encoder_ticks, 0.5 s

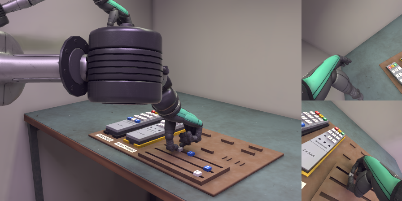R joints 111 64 -114 109 55 -51 62, 573 -264 20, 0 1 -100, 100 -4 0, 3, tips 17 33 107, 19 58 109, 7 44 74, -10 40 66, -22 39 60. L joints 116 24 -80 61 71 -80 37, 701 126 280, 0 0 -100, -100 0 0, 96, tips 15 12 123, 21 -106 124, 4 -106 125, -13 -107 122, -28 -104 102. Torso joints 181. Base. Camera -55 -800 378, 67 69 -26, 71 -70 -1
3313,2779,749,3286,2676,1466,2757,3,17,33,107,19,58,109,7,44,74,-10,40,66,-22,39,60,3363,2319,1135,2743,2860,1138,2470,96,15,12,123,21,-106,124,4,-106,125,-13,-107,122,-28,-104,102,181,0,0,2048

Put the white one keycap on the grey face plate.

3327,2784,760,3293,2695,1449,2743,0,18,37,104,19,52,105,7,44,71,-10,40,63,-21,39,57,3363,2319,1135,2744,2860,1138,2471,96,15,12,123,21,-106,124,4,-106,125,-13,-107,122,-28,-104,102,181,0,0,2048
